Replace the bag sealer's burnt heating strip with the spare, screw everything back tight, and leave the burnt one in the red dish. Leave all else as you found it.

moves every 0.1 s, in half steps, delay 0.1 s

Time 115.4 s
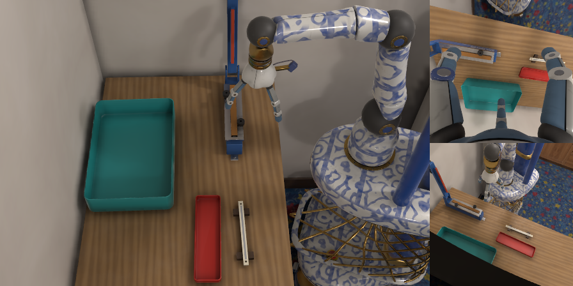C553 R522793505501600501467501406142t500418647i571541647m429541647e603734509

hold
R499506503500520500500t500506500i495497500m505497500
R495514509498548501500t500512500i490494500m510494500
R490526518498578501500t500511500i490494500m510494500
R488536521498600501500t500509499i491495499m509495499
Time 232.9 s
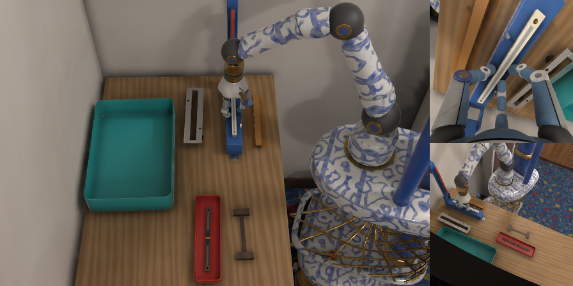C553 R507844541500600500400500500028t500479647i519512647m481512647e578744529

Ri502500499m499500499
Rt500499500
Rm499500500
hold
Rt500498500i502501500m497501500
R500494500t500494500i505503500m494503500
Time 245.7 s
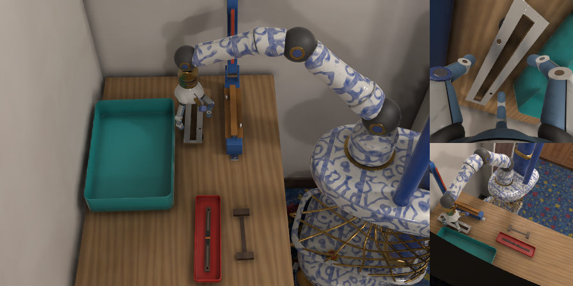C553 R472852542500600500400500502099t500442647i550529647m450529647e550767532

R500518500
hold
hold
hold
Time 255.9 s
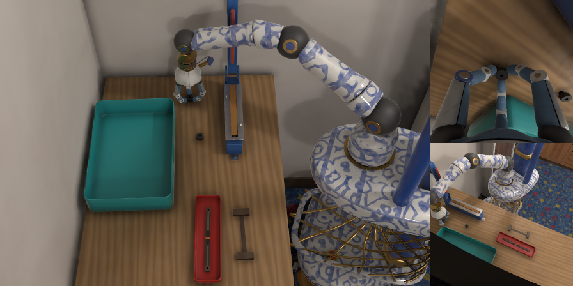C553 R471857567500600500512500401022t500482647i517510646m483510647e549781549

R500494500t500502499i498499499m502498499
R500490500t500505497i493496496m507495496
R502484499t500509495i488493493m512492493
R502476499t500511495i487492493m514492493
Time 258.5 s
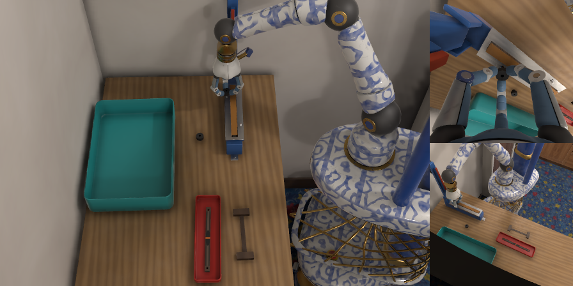C553 R502839557500600500512500401018t500484646i516509646m485509646e578750544

R500506500
R500506500
R502506499
hold
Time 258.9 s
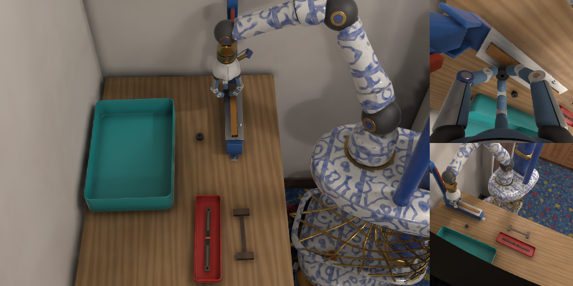C553 R502840557500600500512500401018t500484646i516509646m485509646e577750544

hold
R500502500500544500500t500511495i485492492m515492492
R499502498500590500500t500513494i483491490m518491490
R501500497500612500500i482491490m517490490
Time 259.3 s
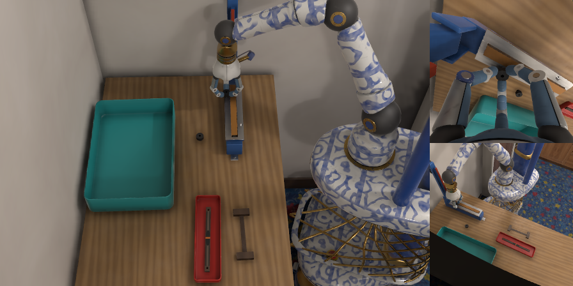C553 R502840557500600500501500400018t500484646i516508646m485510646e577750544

R501500497500614500500i481492490
R499500498498616501500i481493490m516489490
R499500498498616501500
R499500498497614499500t500514493i480494490m515488490
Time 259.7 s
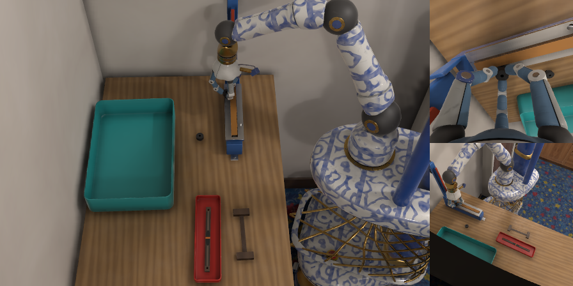C553 R502840557500600500428500430018t500484646i516507646m486510646e576748538

R499500498499614498500
R499500498500614500500
R498500501500614500500
R498500501498614501500i481495490m516488490
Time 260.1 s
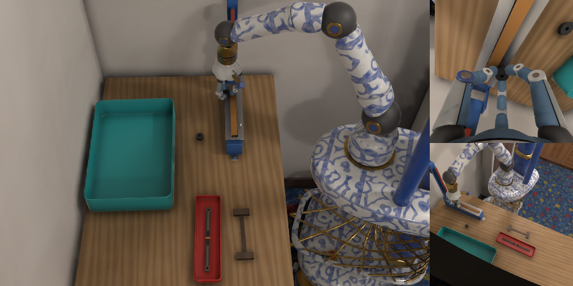C553 R502840556500600500401500515018t500484646i516507645m485510646e574747534

R498500501498616501500
R499500503500614500500
R499500503500614500500
R499500503500614500500e495500489
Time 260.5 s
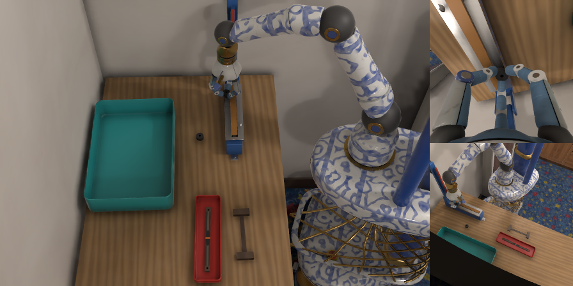C553 R502840556500600500435500576018t500484646i515508645m485509646e572747530

R499500503500614500500
R499500503500614500500
R500500504500614500500
R502500504500616500500
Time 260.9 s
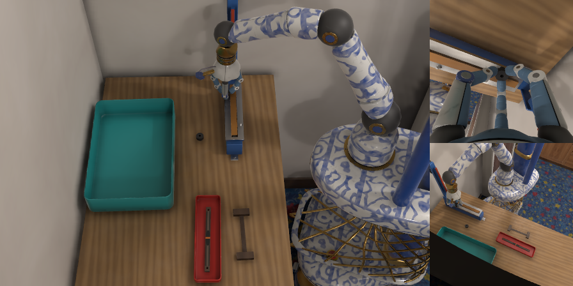C553 R502840556500600500522500598018t500484646i515508645m485509646e571747527

R502500504500614500500
R502500504500614500500
R502500504500614500500i481495491
R501500502500614500500
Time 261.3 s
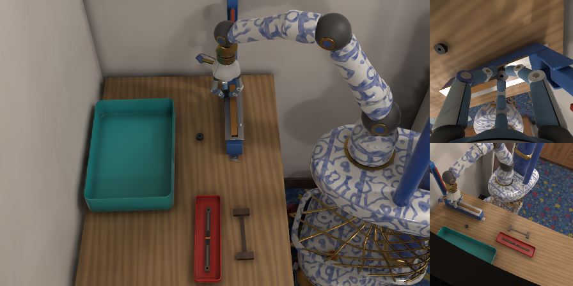C553 R502841556500600500581500559018t500484646i515508645m485509646e569747523

R501500502500608500500
R503500501500570500500
hold
hold
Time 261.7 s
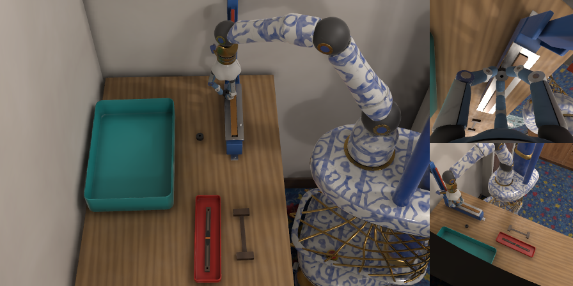C553 R502841556500600500600500492018t500484646i514510646m484507646e568748519

Ri484492491m519492490
Rt500511495i488493494m515494493
Rt500504498i496498498m505498498
R502500499500496500500t500499500i501500500m500501500
R502502499500486500500t500499500i501501500m499501500
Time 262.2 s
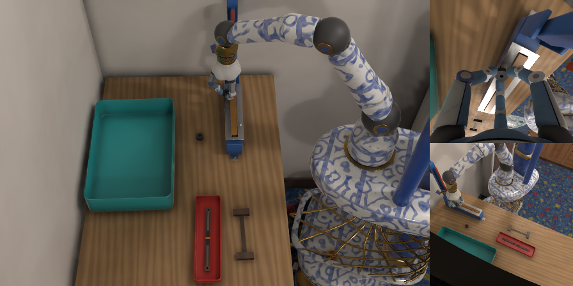C553 R502840556500600500600500491019t500483646i514510646m483507646e568748519

R502502499500468500500t500499500i501501500m499501500
R502500499500432500500t500498500i502501500m498501500
R500498500502400499500i502501500m498501500
R500498500502384499500m499501500
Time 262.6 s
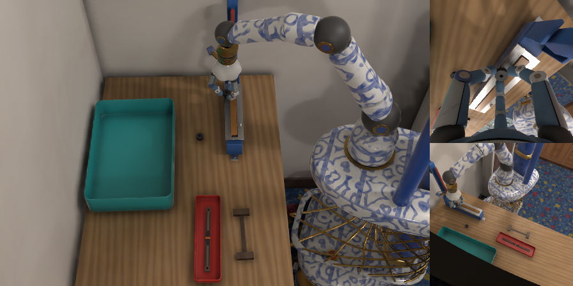C553 R502841556500600500599500517023t500481647i516512646m481508646e569747520

R500500500502380499500i500500499m501500500
R502500499500378500500m501500500
R502498499500378500500t500498500i501500500m500501500
R500498500500378500500i502500501m500502500
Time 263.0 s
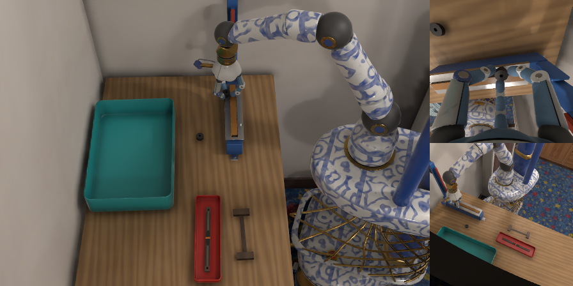C553 R502841556500600501561500579025t500480646i517512645m480508646e570747524

R500500500500380500500
R500500500500378500500m500502500e510500526
R500498500500380500500i501499500
R500498500500380500500
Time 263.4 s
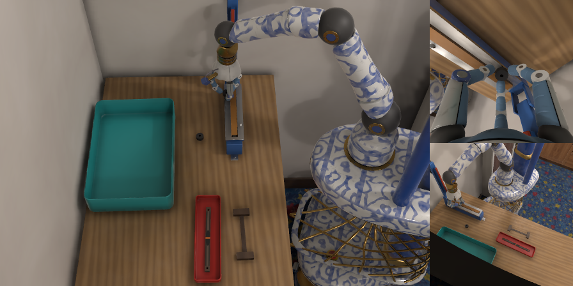C553 R502841556500600500479500598027t500478647i518512646m481510646e572747528

R500500500500380500500
R502500499502378499500
R502500499503378501500
R500498500500378500500
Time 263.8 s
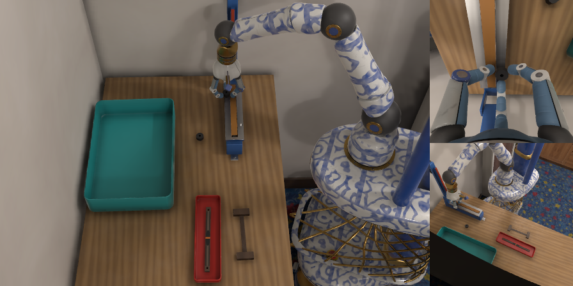C553 R502840556500600500407500537028t500478646i519511646m481511646e574747532

R500498500500378500500
R498500501500378500500
R500500500500378500500
R501500502502378499500
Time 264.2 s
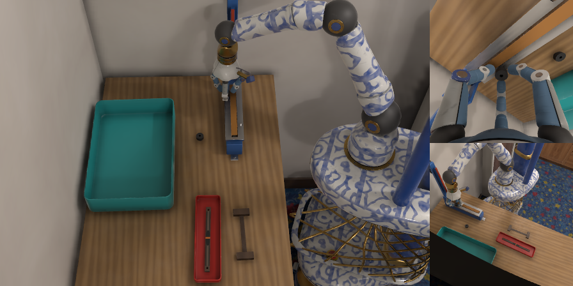C553 R502840556500600500407500462028t500478646i519511646m481511646e575748537

R500500500502380499500e509508529
R499498498500380500500
R498500501500388500500
R500500500501426502500
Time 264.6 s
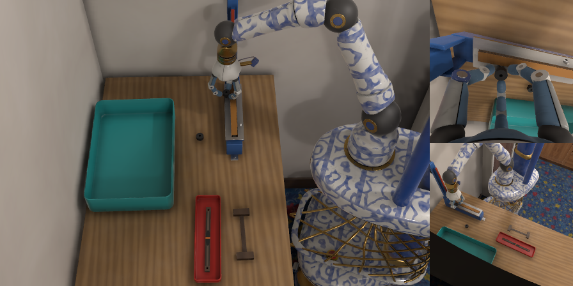C553 R502840556500600500469500405028t500478646i519511646m481511646e577749542

hold
R500498500500496500500
hold
hold
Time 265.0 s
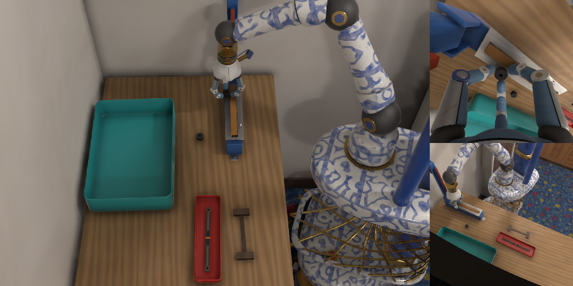C553 R502840556500600500513500401028t500478646i519511646m481511646e578750544

Rt500503500i499499500m502499500
R502500499t500505500i497498500m504498500
hold
R500500500500502500500t500505500i497498500m504498500
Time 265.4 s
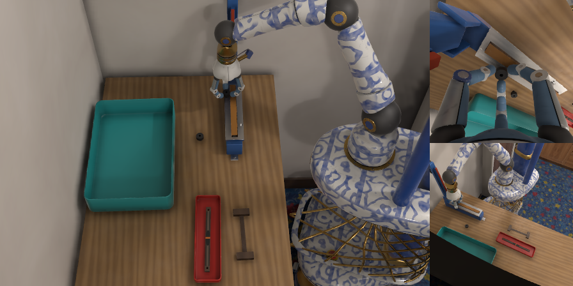C553 R502840556500600500512500401024t500481647i518510646m482510646e578750544

R500500500500514500500t500499500i497498501m499500500
R500500500500532500500t500503499i498499499m503498499
R502500499500566500500t500509496i491495495m510493495
R500500500498600501500t500515493i484492491m517489491
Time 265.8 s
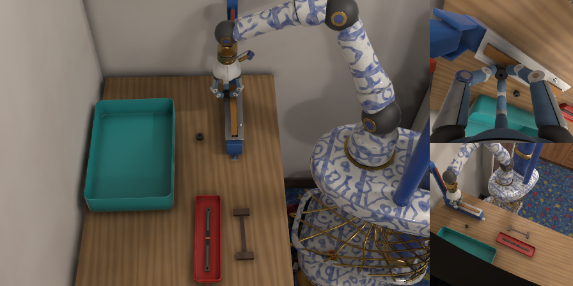C553 R502840556500600500502500400022t500481647i516509647m483510647e577750543

R500500500498618501500t500516492i483491490m519488489
R502500499499620498500
R502498499499620498500
R502498499498622501500t500514493
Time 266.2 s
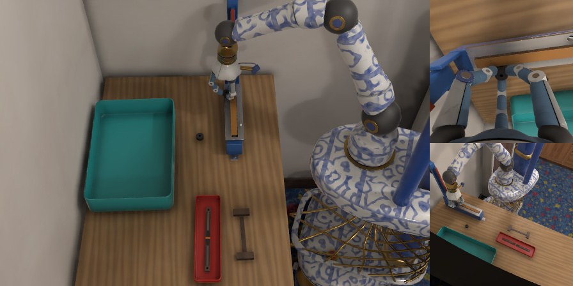C553 R502840556500600500431500428018t500484646i515509646m485510646e576748539

R502498499498622501500m517487489
R502500499500620500500
R500500500499620498500
R500498500498622501500
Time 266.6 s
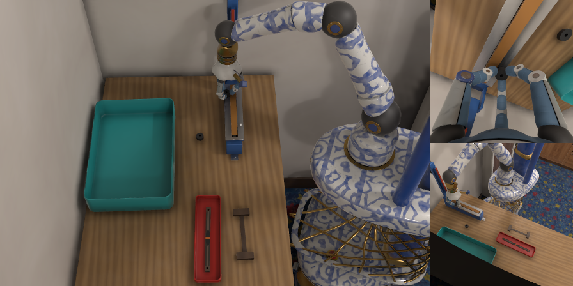C553 R502840556500600500400500506018t500484646i515509646m485510646e574747534

R500498500498622501500
R502498499500622500500
R500500500499620498500
R500498500500622500500
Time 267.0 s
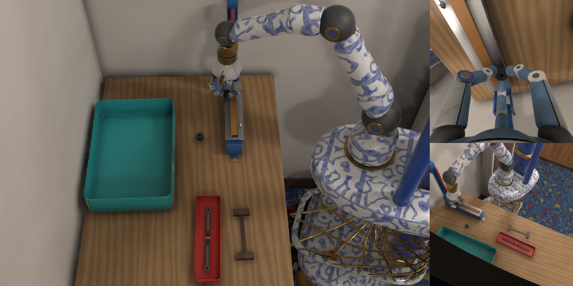C553 R502840556500600500433500574018t500484646i515509646m485510646e573747529

R500498500498622501500
R500500500498622501500e497500488
R500500500500620500500
R501498502500620500500
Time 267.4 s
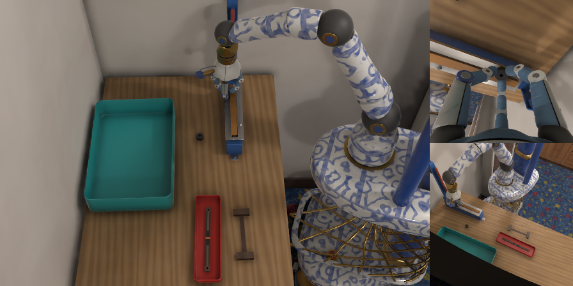C553 R502841556500600500524500597018t500484646i515508646m485509646e571747526

R500498500500622500500
R500500500500622500500
R500500500500622500500
R501498502498612501500
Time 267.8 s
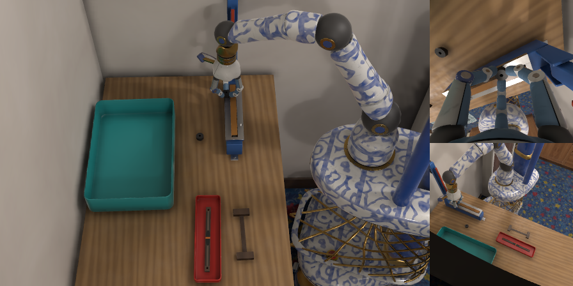C553 R502841556500600500590500544018t500483646i515508646m485509646e569747522

R501498502500572500500
R500500500500530500500
Ri483491490m516487490
hold
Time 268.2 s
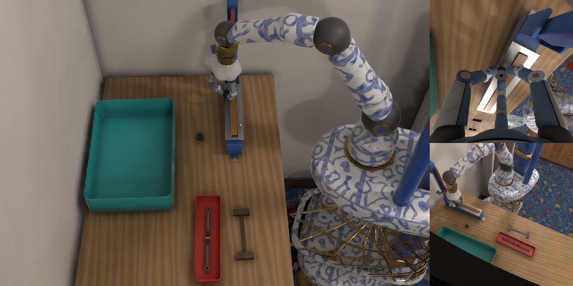C553 R502841556500600500600500492018t500483646i515508646m485509646e568748519

Rt500511495i487493493m512490493
Rt500504499i495497498m505497498
R500498500500496500500t500499500i501500500m500501500
R500500500500486500500t500499500i501501500m499501500
R500500500500468500500t500498500i501501500m499501500
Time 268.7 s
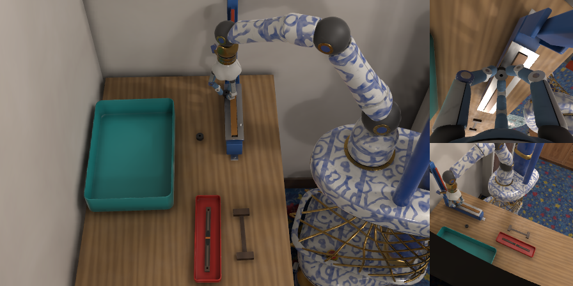C553 R502840556500600500600500492020t500482647i515509646m484509646e568748519

R500500500502434499500i502501500m498501500
R500500500502400499500t500498499
R500500500500382500500
R503498501500380500500
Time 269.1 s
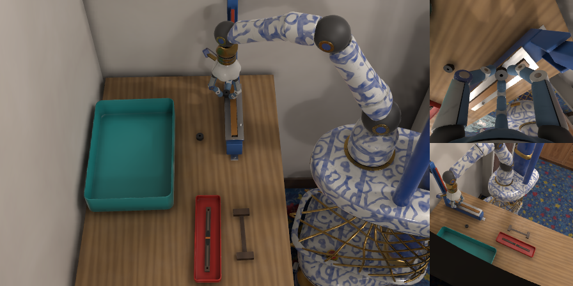C553 R502841556500600500593500536025t500480647i518510646m482511647e569747521

R503498501501380502500t500499500
R500498500500378500500i501500500
R500500500500378500500t500499501m499500500
R500500500500378500500
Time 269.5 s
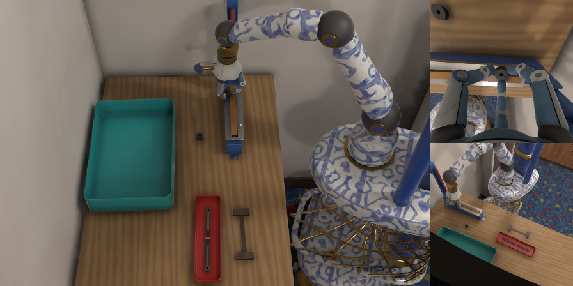C553 R502840556500600500533500595027t500479646i518510646m481511647e571747525

R502500499500380500500i501501500
R500500500502380499500
R500500500502380499500e509500524
R500500500500380500500
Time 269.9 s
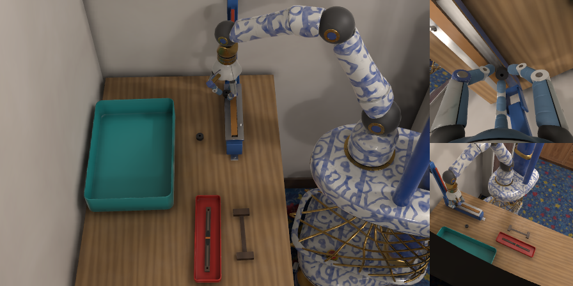C553 R502840556500600500448500585028t500478647i519511646m481511647e572747529

R500500500500380500500
R499500498500380500500
R502498499500380500500
R501498502500378500500
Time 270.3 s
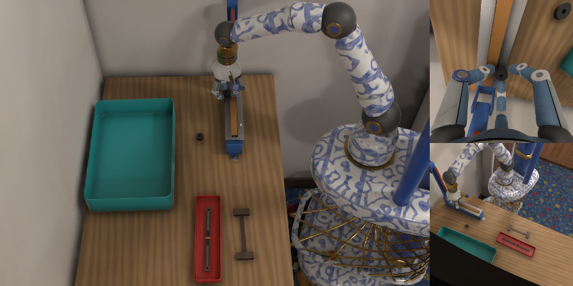C553 R502841556500600500401500516029t500478647i520511646m481511647e574747534

R500500500500378500500
R500500500500378500500
R500500500500380500500
R500500500501378502500
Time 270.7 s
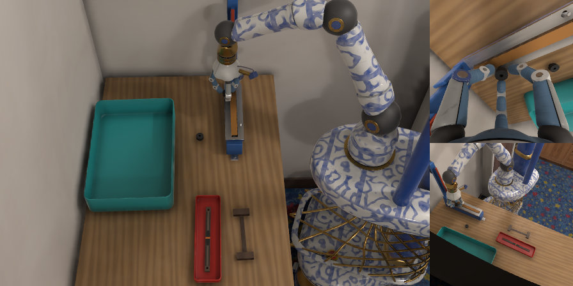C553 R502840556500600500424500435029t500478647i520511646m481511647e576748538

R500500500501378502500
R500500500502388499500
R500500500502428499500
hold
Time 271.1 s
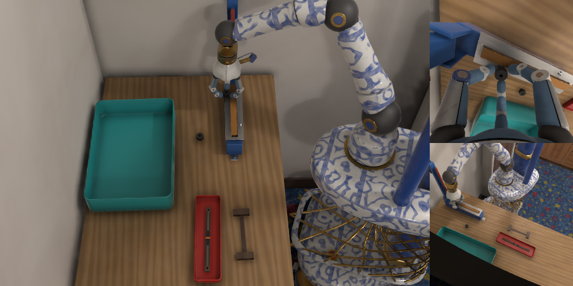C553 R502840556500600500491500400029t500478647i520511646m481511647e577749543

hold
hold
Rt500504500i498499501m503499500
Rt500506500i496498501m504497500
Rt500506500i496498500m504497500
